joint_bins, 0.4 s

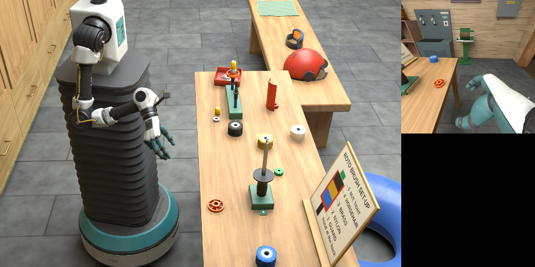R joints -11 17 127 -28 -87 104, 375 -392 1025, 59 -5 -81, -2 -100 5, 73, tips 15 3 125, 23 91 126, 6 91 125, -10 40 66, -21 39 59. Torso joints 455. Base. Camera 776 -1718 2152, -16 78 -61, 98 21 0

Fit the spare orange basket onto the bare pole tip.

157 151 101 162 124 103 194 128 128 128 128 128 128 128 128 128 128 128 128 128 128 128 128 128 128 128
